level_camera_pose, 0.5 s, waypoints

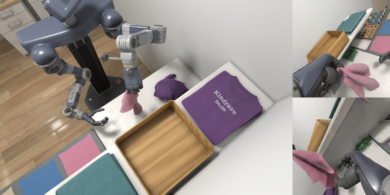R -267 1071 316, 91 -9 40, 40 0 -92, 45, tips 15 17 125, 21 77 125, 4 77 125, -12 77 122, -27 80 109. L -77 803 365, 1 100 0, -17 0 99, 0, tips 12 -51 119, 23 -58 126, 0 -54 126, -12 -48 121, -28 -50 109. Base. Camera 1286, 0 93 37, 100 0 0
R433768329591491540540500408045t500500500i500500500m500500500r500500500l500500500 L481701341501600500483500599000t500500500i500500500m500500500r500500500l500500500 B500500500

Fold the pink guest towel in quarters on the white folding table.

Rl500499500 Lt509471481i496528487m504514493
